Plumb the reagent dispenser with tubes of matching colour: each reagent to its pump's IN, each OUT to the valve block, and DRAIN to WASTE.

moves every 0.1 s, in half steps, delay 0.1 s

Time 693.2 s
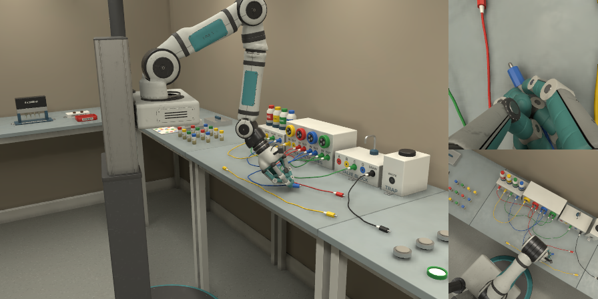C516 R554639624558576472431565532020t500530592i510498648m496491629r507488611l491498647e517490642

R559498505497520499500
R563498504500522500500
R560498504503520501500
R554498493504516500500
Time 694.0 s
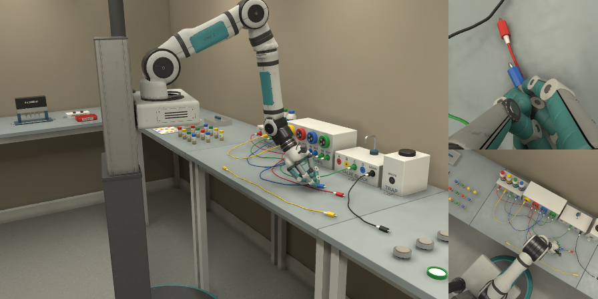C516 R576639622551577462438564546020t500530592i510498648m496491629r507488611l491498647e519492640

hold
hold
hold
R499502498500502500500
R501506497
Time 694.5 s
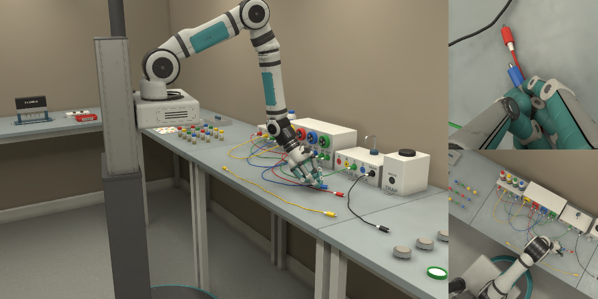C516 R576639621552577462439564546020t500530592i510498648m496491629r507488611l491498647e520493639

R502508499
R501506497
hold
hold
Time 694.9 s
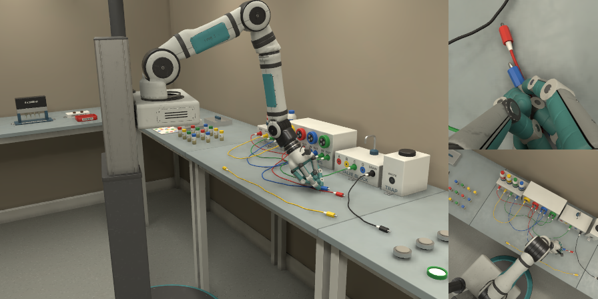C516 R577641621551577461439564546020t500530592i510498648m496491629r507488611l491498647e520494639

R497500499
hold
hold
hold
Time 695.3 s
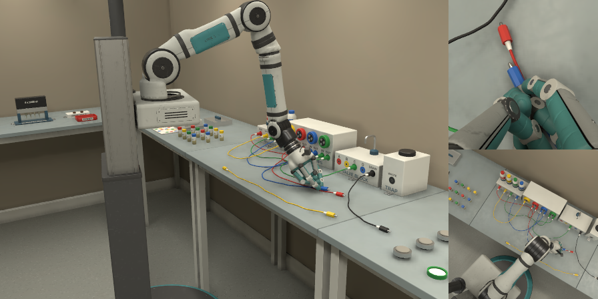C516 R576641621551577461439564546020t500530593i510497648m496491629r507488611l491497647e520494639

Rt500498507i503499500l497499500
hold
Rt500498506m495497495
Rt500497505r503498494l497499500
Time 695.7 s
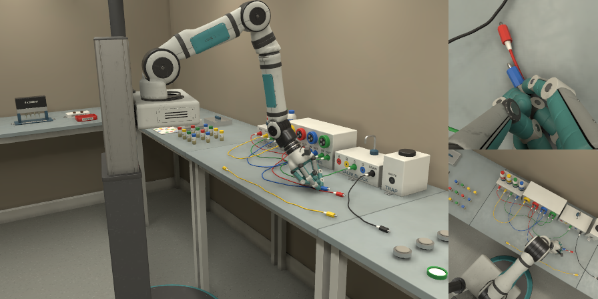C516 R576641621551577461439564546019t500530592i511497647m496491629r507488611l489497647e520494639

Rl497499500
Rt500497506
Ri501499500l499499500
Rt500498507i502499500
